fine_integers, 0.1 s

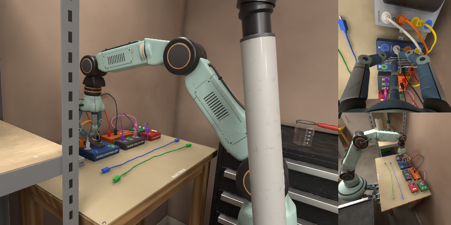R 576 60 97, 9 1 -100, 92 -38 8, 22, tips 0 -19 146, 17 10 147, -17 9 147. Base. Camera -112 595 356, 53 -83 -19, -83 -55 8
57605,6038,9704,25719,17267,1211,2237,0,-1907,14635,1662,976,14664,-1674,941,14666,0,0,0

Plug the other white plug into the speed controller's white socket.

54170,6493,11700,27344,16153,356,2340,0,-1896,14651,1688,953,14649,-1676,984,14641,-15,9,-1
